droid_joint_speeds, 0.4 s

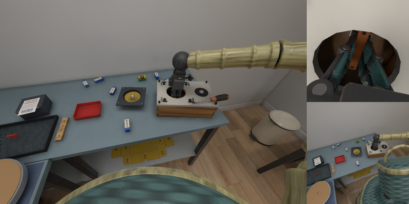R joints 112 38 66 113 -77 -75 -22, 668 -96 62, -1 0 -100, 100 2 -1, 17. Torso joints 518. Base. Head 3 46. Camera 131 4 567, 69 4 -72, 6 -100 0

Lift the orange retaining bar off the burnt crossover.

[0.07, 0.01, 0.02, 0.00, 0.08, -0.04, -0.02, 1.00, 0.001, 0.000, 0.000, 0.000, 0.00, 0.00]
